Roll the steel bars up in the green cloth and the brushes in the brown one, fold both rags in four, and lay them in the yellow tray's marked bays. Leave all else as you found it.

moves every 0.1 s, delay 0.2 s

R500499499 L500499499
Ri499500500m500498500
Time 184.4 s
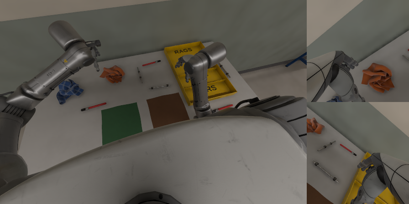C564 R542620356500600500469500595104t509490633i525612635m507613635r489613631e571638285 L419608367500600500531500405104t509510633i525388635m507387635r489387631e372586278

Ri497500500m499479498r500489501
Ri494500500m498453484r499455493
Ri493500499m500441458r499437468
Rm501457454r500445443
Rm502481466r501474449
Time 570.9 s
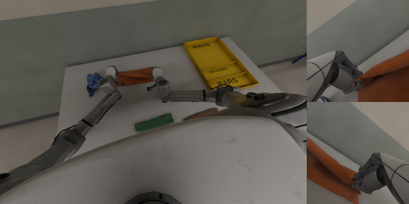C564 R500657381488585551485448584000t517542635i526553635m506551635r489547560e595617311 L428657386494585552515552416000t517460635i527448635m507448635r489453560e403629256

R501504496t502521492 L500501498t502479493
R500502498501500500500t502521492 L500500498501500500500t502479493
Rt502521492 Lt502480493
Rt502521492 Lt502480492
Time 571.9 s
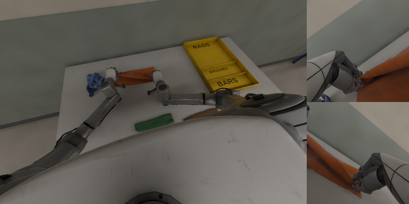C564 R500660379487584553485445582000t517542635i526553635m506551635r489547560e595618310 L428658385493584554515554417000t517460635i527448635m507448635r489453560e404630255

Rt502521492 Lt502480493
Rt502521492 Lt502480493
Rt502521492 Lt502480493
Rt502521492 L501500499t501488496i498501500m499501498r500501502
Rt502521492 L503500499499500500500t498507499i500484502m500482501r500501505
Rt502521492 Lt496524499i501467502m500466501r500504508
Rt502521492 L501498501498500499500t495529500i500470500m500471500r500501507
Rt502521492 L500498501i499478499m499479499r500501506
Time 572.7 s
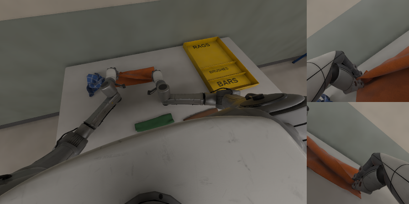C564 R500659379487584553485445582000t517542635i526553635m506551635r489547560e595618310 L429658385493584553515554417004t517460634i527441637m507439636r489454563e405630255

Rt502521492 L499498501498500500500i498490498r500500504
Rt502521492 L499499501t499509500m500496500
Rt502521492 L499499502498500500500t499509500r500501501
Rt502521492 L499499502t499508499
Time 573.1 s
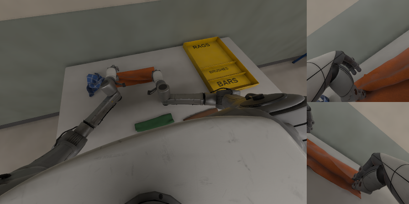C564 R500659379487584553485445582000t517542635i526553635m506551635r489547560e595618310 L429658386494586551516552416054t513483634i526412636m506411635r489456571e403628257

Rt502521492 L499499501499500500500t499508499
Rt502521492 L499499501499500500500
Rt502521492 L499498501498500499500t499505500
Rt502521492 L499498502
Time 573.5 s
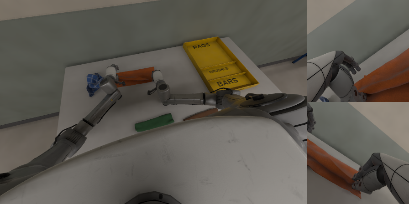C564 R500660379487584553485445582000t517542635i526553635m506551635r489547560e595618310 L429657387494587550516550415061t512488633i526411635m507411635r489457571e403627259

Rt502521492 L499498502499500500500
Rt502521492 L499498502499500500500t500501501
Rt502521492 L499498502498500500500t500499501
Rt502521492 L499498501t500498501
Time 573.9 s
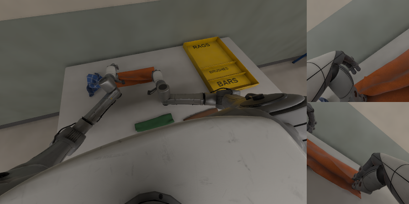C564 R500659379487584553485445582000t517542635i526553635m506551635r489547560e595618310 L428657388495588547516548414064t512492633i526411635m507411635r489457571e402626260

Rt502521492 L499497501499500500500t500497500
Rt502521492 L500497502499500499500t501497500
Rt502521492 L500497502499500499500
Rt502521492 L500498502498500500500t500498500
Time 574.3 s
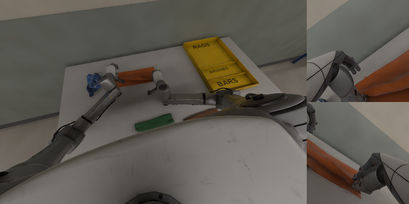C564 R500659379487584553485445582000t517542635i526553635m506551635r489547560e595618310 L428657389495589545516546412062t512490634i526411635m507411635r489457571e401625262

Rt502521492 L499498502
Rt502521492 L499498501498500500500
Rt502521492
Rt502521492
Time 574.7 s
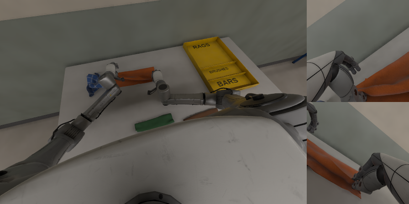C564 R500659379487584553485445582000t517542635i526553635m506551635r489547560e595618309 L428656390495590543516543411060t512487634i526411635m507411635r489457571e401624264

Rt502521492 L500499500
Rt502521492
Rt502521492
Rt502521492
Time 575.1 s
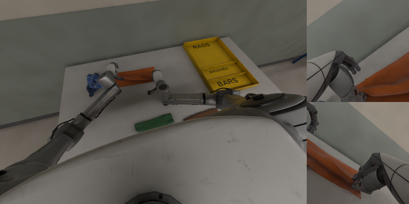C564 R500659379487584553485445582000t517542635i526553635m506551635r489547560e595618310 L428656390496590542516543411060t512487634i526411635m507411635r489457571e401623265

Rt502521492 L500499497498500499500e495495504
Rt502521492 L501499496495500499500
Rt502521492 L501499494492500499500
Rt502521492 L502499492489500498500
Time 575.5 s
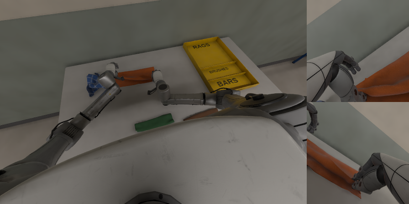C564 R500659379487584553485445582000t517542635i526553635m506551635r489547560e595618310 L428656390496592539517540410060t512487634i526411635m507411635r489457571e399622265

Rt502521492 L502499491487500497500
Rt502521492 L503499490485500497500
Rt502521492 L503499489486500498500
Rt502521492 L503499488488501498500
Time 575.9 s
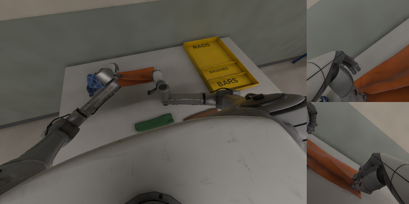C564 R500659379487584553485445582000t517542635i526553635m506551635r489547560e595618310 L429657386500597523518522404060t512487634i526411635m507411635r489457571e396618269

Rt502521492 L503500488491501499500
Rt502521492 L502500487493500499500
Rt502521492 L502500487493500499500
Rt502521492 L502500487493500499500
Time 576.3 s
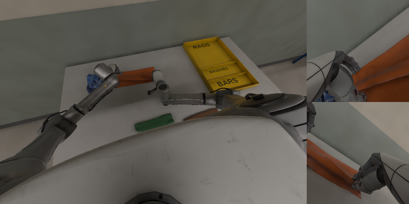C564 R500660379487584553485445582000t517542635i526553635m506551635r489547560e595618309 L430657380502600509518509402060t512487634i526411635m507411635r489457571e394615271

Rt502521492 L502500487495500499500
Rt502521492 L501499485496500499500e494498497
Rt502521492 L501500484497500499500e494499496
Rt502521492 L500500484
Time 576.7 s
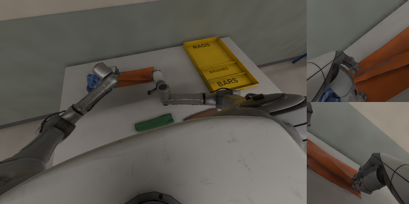C564 R500660379487584553485445582000t517542635i526553635m506551635r489547560e595618309 L431658374503600501518501402060t512487634i526411635m507411635r489457571e393615270

Rt502521492 L501500484498500500500
Rt502521492 L501499484
Rt502521492 L501500484
Rt502521492 L500500484499500499500
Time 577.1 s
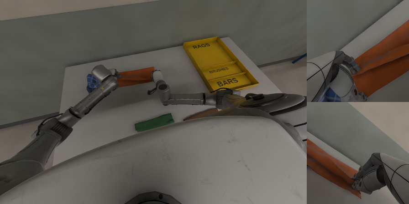C564 R500659379487584553485445582000t517542635i526553635m506551635r489547560e595618310 L432658368504600499518498402060t512487634i526411635m507411635r489457571e391616266

Rt502521492 L500499484
Rt502521492 L501498483499500500500
Rt502521492 L501496483
Rt502521492 L501494483499500500500
